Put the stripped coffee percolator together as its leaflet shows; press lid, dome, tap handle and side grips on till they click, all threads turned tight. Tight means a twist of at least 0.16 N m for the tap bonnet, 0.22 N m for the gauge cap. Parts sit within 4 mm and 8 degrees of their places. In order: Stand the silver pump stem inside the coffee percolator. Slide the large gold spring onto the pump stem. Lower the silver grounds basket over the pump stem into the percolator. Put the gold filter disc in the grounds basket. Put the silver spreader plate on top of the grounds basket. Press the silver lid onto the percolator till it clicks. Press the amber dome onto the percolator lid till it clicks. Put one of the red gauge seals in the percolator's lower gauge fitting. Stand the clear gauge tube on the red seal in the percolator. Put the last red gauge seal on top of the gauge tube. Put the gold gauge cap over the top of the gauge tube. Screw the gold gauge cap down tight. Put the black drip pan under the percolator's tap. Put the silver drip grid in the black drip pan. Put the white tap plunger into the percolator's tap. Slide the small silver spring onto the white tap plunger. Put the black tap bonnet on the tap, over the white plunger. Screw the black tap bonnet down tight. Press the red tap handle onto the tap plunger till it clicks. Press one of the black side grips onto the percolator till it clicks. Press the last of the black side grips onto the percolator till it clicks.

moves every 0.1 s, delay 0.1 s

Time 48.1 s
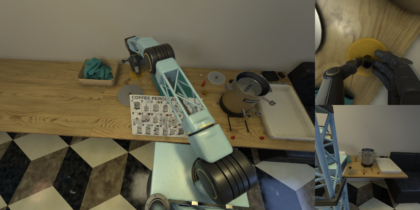C560 R454724468499600503472496596031t500472676i530526678m500526678r470526678e502607371

Rt500499500i500495500m500501500r500495500
hold
Rt500502499i500501500m500497499r500501500
Rt500507498i500500499m500495499r500500499
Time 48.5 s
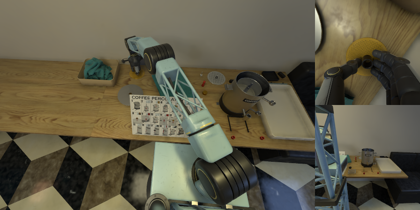C560 R454723468499600503472496596030t500472676i530521678m500526678r470521678e502607371

Rt500509498i500499499m500494499r500499499
hold
Rm500493499
Ri500499500m500492498r500499500
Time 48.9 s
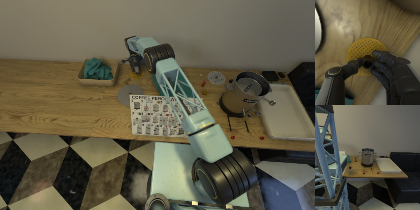C560 R454723468499600503472496596027t500475675i530521677m500525678r470521677e502607371

Ri500499500r500499500
hold
R501497500
R502485500500499500500
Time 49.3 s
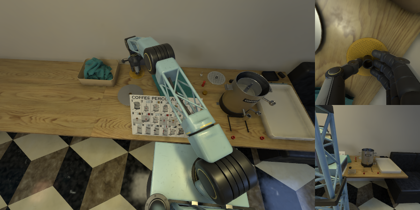C560 R454723468499600503472496596026t500475675i530520677m500525678r470520677e502607371

R506471498
R521466493500498500500
R537471488500497500500
R551475485500496500500
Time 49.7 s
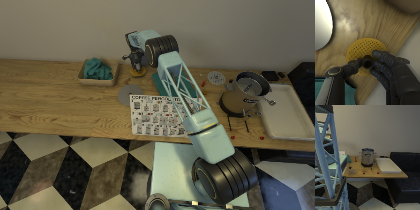C560 R460713467499600504470496595026t500476675i530520677m500525678r470520677e505597371

R559474482500495500500
R563473479499494500500
R564473479499493500500
R563474480499492500500
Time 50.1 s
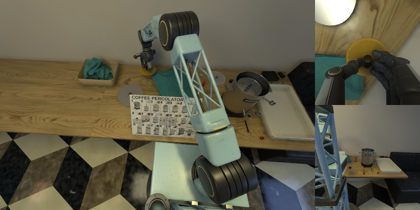C560 R483703459498600504463495593026t500476675i530520677m500525678r470520677e518573367

R563474480499492500500
R564474480499492500500
R564474480499492500500
R564474480499491499500
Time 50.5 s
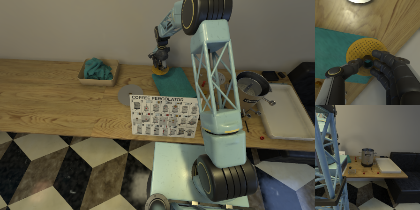C560 R509693451497600505452495588026t500476675i530520677m500525678r470520677e535555361

R563474480499491499500
R563474480499491500500
R563474480499491500500
R564474481499490500500
